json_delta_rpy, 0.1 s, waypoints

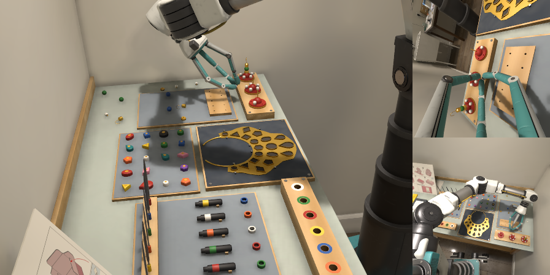R -421 -319 63, 36 64 -68, -39 -56 -73, 6, tips 0 -8 200, 9 5 200, -8 6 200. Base. Camera 787 -716 658, -83 21 -53, 27 96 -4

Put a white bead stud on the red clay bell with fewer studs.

{"arm": {"position": {"x": 40.6, "y": 3.0, "z": 6.9}, "rotation": {"roll": 10.7, "pitch": -8.3, "yaw": 0.2}, "grip": 0.00, "thumb": {"thumb_x": 0.0, "thumb_y": 0.1, "thumb_z": 0.0}, "index": {"index_x": -6.1, "index_y": -0.4, "index_z": -1.7}, "middle": {"middle_x": 6.4, "middle_y": -0.4, "middle_z": -2.0}}, "base": {"forward": -0.3, "left": 0.0, "turn_left": 0.0}}
